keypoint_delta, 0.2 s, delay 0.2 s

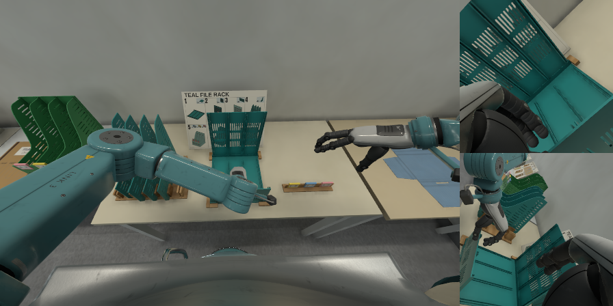R 298 341 240, -15 98 10, -88 -18 45, 96, tips 15 -12 123, 21 106 124, 4 106 125. L 33 529 240, 0 100 -1, 4 -1 -100, 19, tips 15 -30 125, 21 -64 126, 4 -64 126. Base. Camera 681, 0 80 60, 100 0 0

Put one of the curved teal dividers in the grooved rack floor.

R500500500 L434462505476501516494496514t500500500i500500500m500500500 B500500500
